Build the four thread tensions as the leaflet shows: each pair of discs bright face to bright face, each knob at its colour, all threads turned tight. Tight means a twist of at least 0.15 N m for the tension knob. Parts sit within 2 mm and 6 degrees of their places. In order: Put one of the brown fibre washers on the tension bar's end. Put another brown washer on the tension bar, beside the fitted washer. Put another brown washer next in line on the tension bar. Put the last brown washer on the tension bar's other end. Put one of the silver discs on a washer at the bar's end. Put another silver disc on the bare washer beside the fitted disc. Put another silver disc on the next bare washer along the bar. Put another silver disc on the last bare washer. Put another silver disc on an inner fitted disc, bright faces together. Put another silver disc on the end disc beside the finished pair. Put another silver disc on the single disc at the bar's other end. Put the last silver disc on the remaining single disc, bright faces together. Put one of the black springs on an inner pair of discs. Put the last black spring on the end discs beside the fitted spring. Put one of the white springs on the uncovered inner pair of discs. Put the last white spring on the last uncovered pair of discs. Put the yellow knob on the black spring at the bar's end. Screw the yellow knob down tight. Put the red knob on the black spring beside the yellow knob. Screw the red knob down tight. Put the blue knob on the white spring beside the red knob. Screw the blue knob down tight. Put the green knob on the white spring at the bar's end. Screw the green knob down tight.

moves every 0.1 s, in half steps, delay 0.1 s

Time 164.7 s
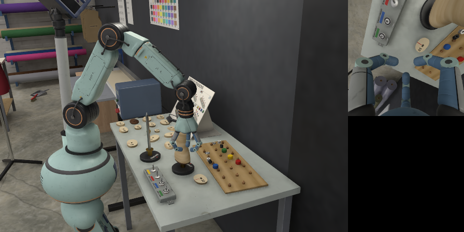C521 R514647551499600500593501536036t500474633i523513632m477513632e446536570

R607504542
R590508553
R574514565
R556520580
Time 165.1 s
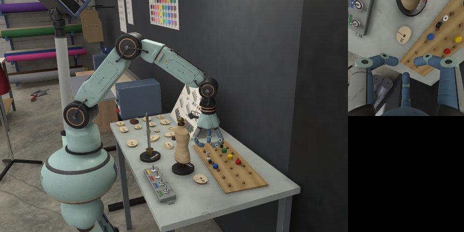C521 R534649562499600500593501536036t500474633i523513632m477513632e459546574

R544528594
R525536602
R507542605
R492548608
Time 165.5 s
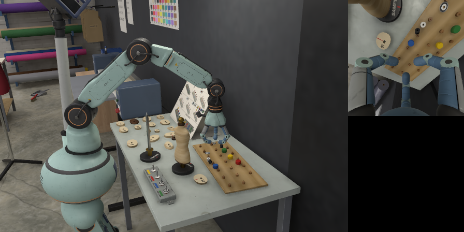C521 R540656584499600500593501536036t500474633i523513632m477513632e465551583

R484556613
R484558613
R486558602
R489554588
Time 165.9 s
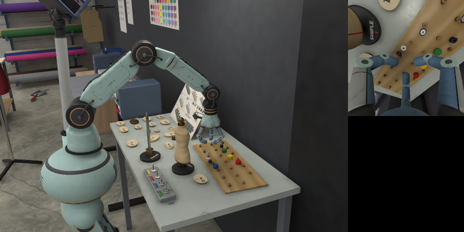C521 R536670610499600500593501536036t500474633i523513632m477513632e467556595

R493550574
R497542554
R499538538500500500500
R500528521
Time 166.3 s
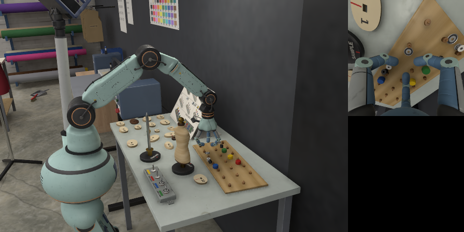C521 R535678620499600500594501535036t500474633i523513632m477513632e470563602

R501518507
R500512500
R500506500
R500502500
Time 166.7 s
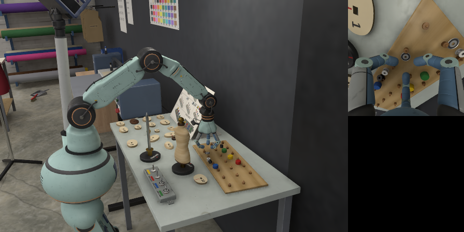C521 R535681622500600500593500535036t500474633i523513632m477513632e471564603

hold
hold
R501516498
R501532498
R501538498
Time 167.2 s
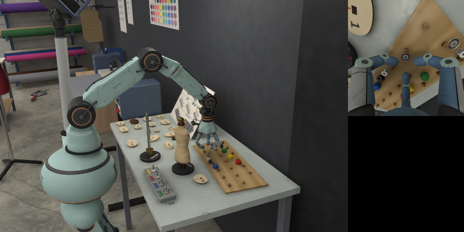C521 R535685621499600500593501535036t500474633i523513632m477513632e472566603

R500536500
R498526499
R500516500
R500506500
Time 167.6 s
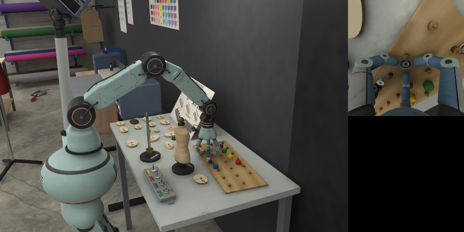C521 R535690621499600500593501535036t500474633i523513632m477513632e474570604

hold
Ri500500501m500500501
hold
Rt500505500i496498501m504498501
hold
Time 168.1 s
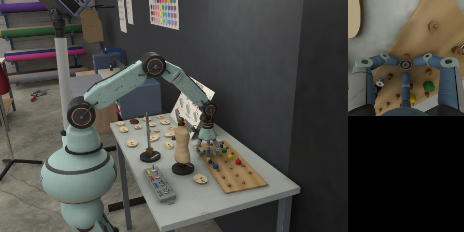C521 R536690621500600500593500535032t500477632i521512632m479512632e474570604

Ri496498500m504498500
Rt500503500i496498500m504498500
Ri496498500m504498500
Rt500503501m504498501
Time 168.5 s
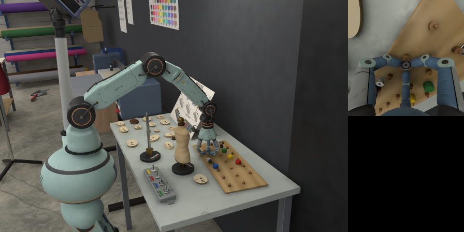C521 R535690621500600500593500535023t500480632i517510632m483510632e474570604

Rt500498501i501500501m504498501
Rt500499500i499499500m501499500
Rt500502498i496498497m503498497
hold
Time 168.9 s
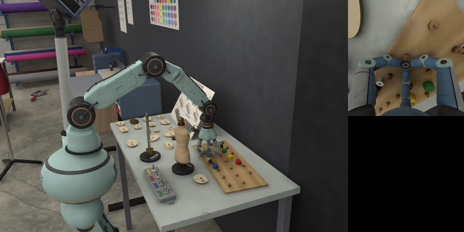C521 R535690621500600500593500535020t500481632i515509631m485509631e474570604

Rt500504499i495498498m503498498
Rt500503499
Ri497497499
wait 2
R500494500
R500484500
R500472500
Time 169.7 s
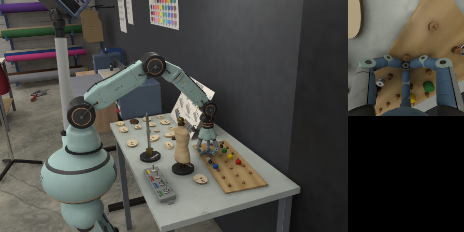C521 R535689621500600500594500535020t500481632i515509632m485509631e474569604

R498462499t500504498i495497497m504498498
R488456500
R476448498i494496496m505497497
R456436496
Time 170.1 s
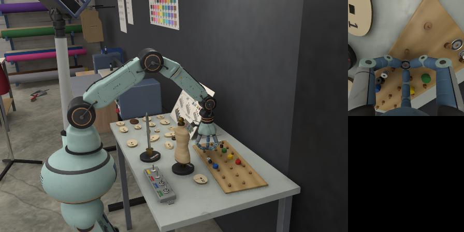C521 R534681621500600500593500536020t500481632i515509632m485509632e469561603

R439422493
R424410492
R414404490
R407404489
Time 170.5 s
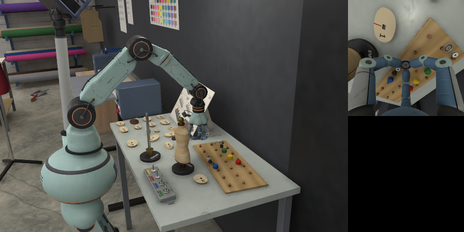C521 R517661619501600500593499536019t500481632i515508632m486509631e453543599

R406410488
R405418485
R405430481
R406444475
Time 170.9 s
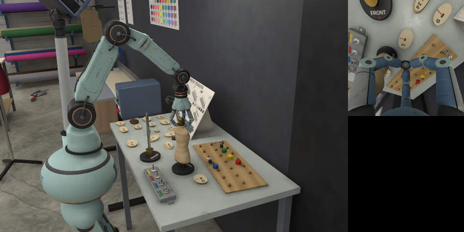C521 R499645616501600500593499536019t500481632i515508632m486509631e431528593

R409458469
R415472459
R428486448
R445500439
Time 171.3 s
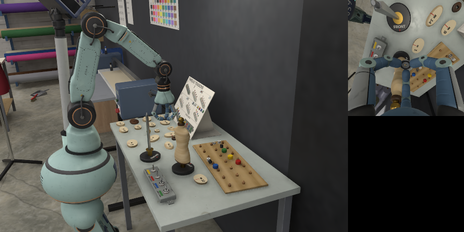C521 R479637606501600500593499536019t500481632i515508632m486508631e413522586

R460514433
R471530433
R477544434
R485558441
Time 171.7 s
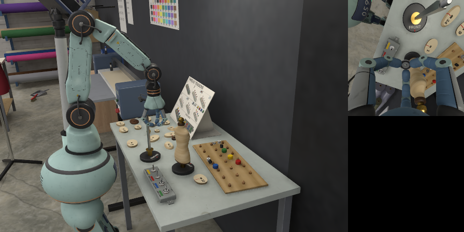C521 R472643592500600501593500536019t500481632i515508632m486508631e409521584

R490570444
R492584449
R492592457
R495592468
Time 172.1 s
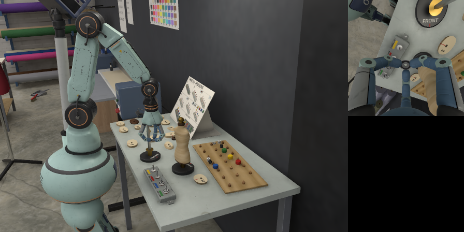C521 R470660581499600500593501536019t500481632i515508632m486508631e424525583

R497582477
R496568486
R496554491t500505497m504496497
R498536496
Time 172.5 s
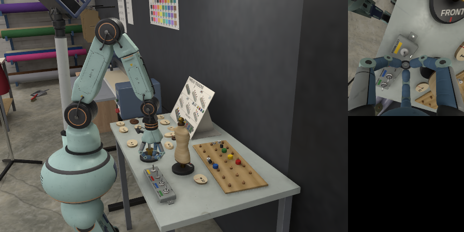C521 R469675577499600500594501535019t500481632i515508632m486508631e440532581

R498522499
R500512500
R500506500
hold
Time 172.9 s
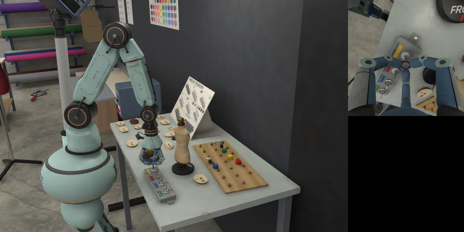C521 R469679577500600500594500535019t500481632i515508632m486508631e444534581

hold
hold
R499502502
R498504503
R497506501
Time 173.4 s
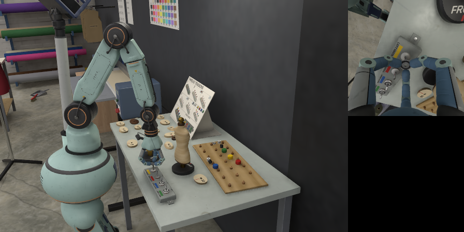C521 R469679577500600500593500535019t500481632i515508632m486508631e444534581

R498506499
R500506500
R500506500
R500506500
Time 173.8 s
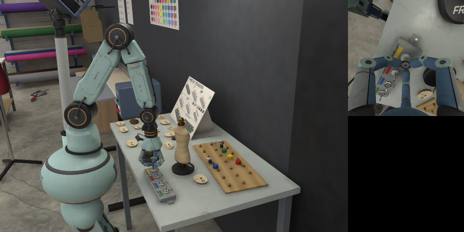C521 R469681577500600500594500535019t500481632i515508632m486508631e446535581

R500504500
hold
R500502500
hold
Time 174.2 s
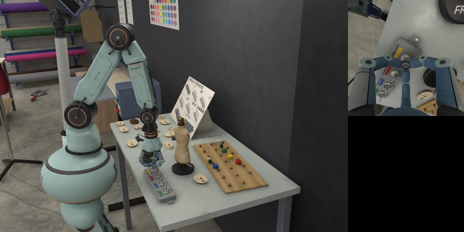C521 R469681577500600500594500535019t500481632i515508632m486508631e446535581

hold
R500502500
R500506500
R500510500
R500512500m503496498
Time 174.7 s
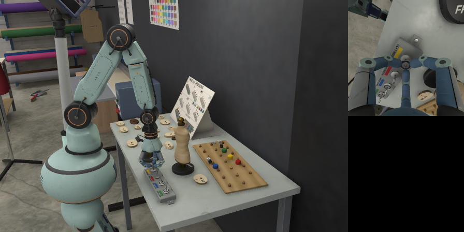C521 R469683577500600500594500535019t500481632i515508632m486508631e448536580

hold
hold
hold
hold
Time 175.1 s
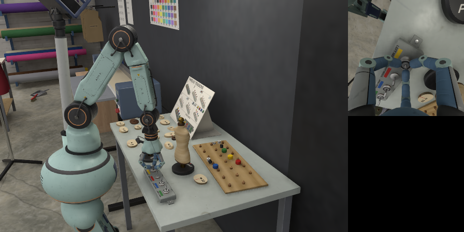C521 R469683577500600500594500535019t500481632i515509631m485508632e449537580

R500506500
R500510500
R500510500
R500508500
R500506500
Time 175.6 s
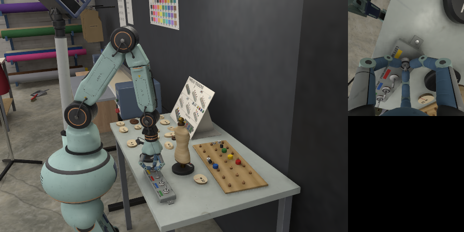C521 R469685577500600500594500535019t500481632i515509631m485508632e451538580

R500504500
hold
hold
Rt500504498i496496498m503497498
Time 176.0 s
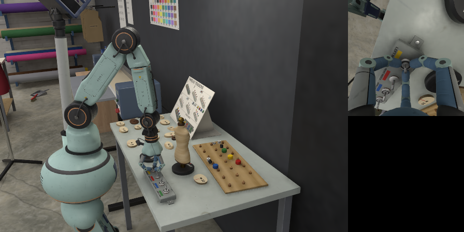C521 R469686577500600500594500535019t500481632i515509631m485508632e451539580

Rt500501499i499499499m501499499
Rt500499500i501501500m499501500
Rt500497500i503502500m497502500
Rt500494500i505503500m495503500
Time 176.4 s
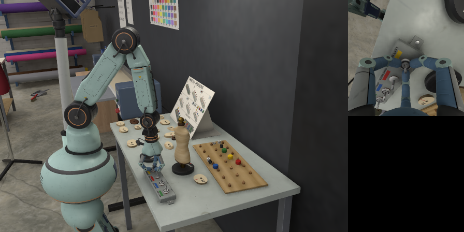C521 R469686577500600500594500535023t500479632i516510631m483509632e451539580

Rt500494500i506503500m494504500
Ri505503501m495503501
hold
hold
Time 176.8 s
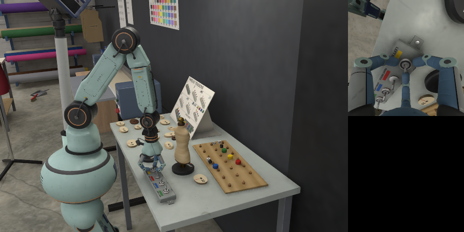C521 R469686577500600500594500535035t500474632i522513632m478512633e451539580

hold
R500498500
R500486500t500500501
R500470500
R500450500
R501434503
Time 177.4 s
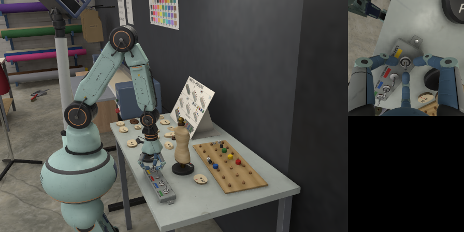C521 R469682577500600500594500535035t500474633i522513632m478512633e445534581

R503416511500498500500
R507404520500496500500
R509390528500492500500
R507384536502488501500
